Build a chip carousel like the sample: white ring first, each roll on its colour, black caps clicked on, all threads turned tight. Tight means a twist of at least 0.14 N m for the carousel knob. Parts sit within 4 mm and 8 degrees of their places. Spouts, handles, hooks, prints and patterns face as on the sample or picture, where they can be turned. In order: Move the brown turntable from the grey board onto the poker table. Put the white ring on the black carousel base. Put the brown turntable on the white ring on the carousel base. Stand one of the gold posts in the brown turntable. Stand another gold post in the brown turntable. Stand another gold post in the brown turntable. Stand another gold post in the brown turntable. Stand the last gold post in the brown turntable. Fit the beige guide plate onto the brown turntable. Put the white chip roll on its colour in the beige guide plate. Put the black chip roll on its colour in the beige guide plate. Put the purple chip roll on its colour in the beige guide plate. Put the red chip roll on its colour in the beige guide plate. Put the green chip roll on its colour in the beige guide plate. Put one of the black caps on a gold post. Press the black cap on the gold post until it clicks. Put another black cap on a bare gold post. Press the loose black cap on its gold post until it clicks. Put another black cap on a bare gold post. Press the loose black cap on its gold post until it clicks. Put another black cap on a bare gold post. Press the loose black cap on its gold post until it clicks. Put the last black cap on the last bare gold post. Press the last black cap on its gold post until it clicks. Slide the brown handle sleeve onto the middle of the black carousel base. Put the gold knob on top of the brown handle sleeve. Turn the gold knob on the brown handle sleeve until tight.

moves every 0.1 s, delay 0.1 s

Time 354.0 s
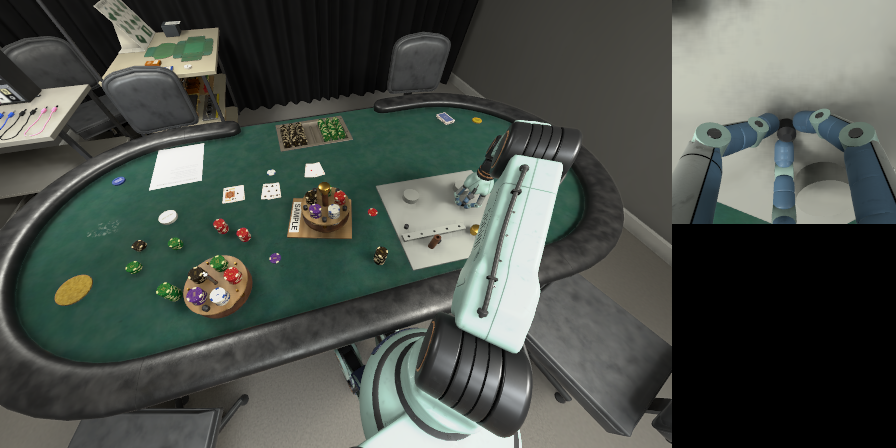C556 R629673392500600500466500594016t500486646i514508647m485509647e587566331

Rt500505498i493496496m507497497
Rt500514493i482489488m518490489
R500501500t500519489i476486482m523487483
R500497500t500516491i480489486m520489486
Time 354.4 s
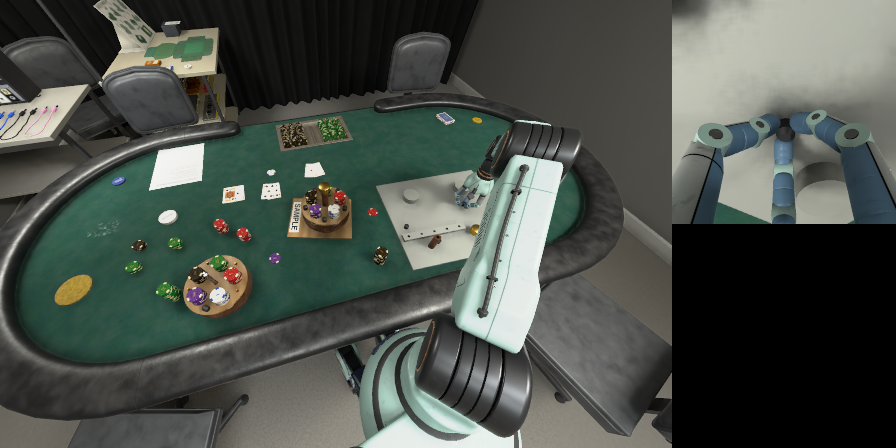C556 R629673392500600500466500594011t500488646i512506646m487507646e587567331

R500491500t500514492i481490488m519491488
R500484500
R500479500t500515491i479490487m519491488
R500479500
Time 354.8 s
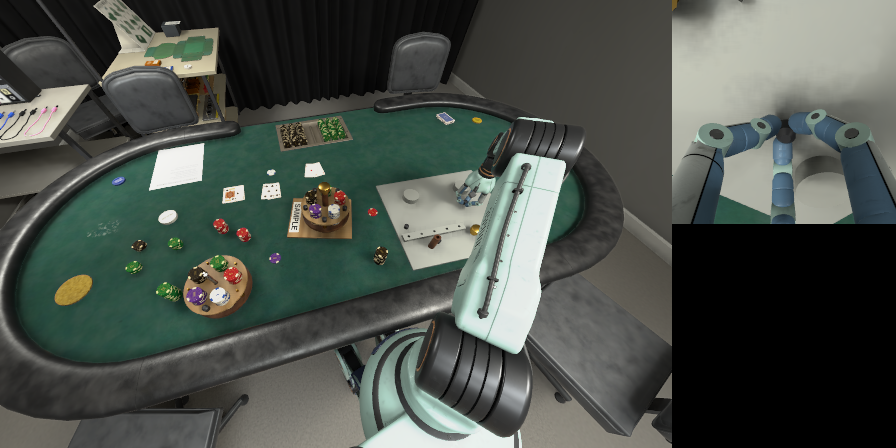C556 R629669392500600500466500594010t500489646i513506646m487506645e587563329

R500483500
R500489500t500515491i478489486m521490487
Rt500516491i478488485m522490486
hold
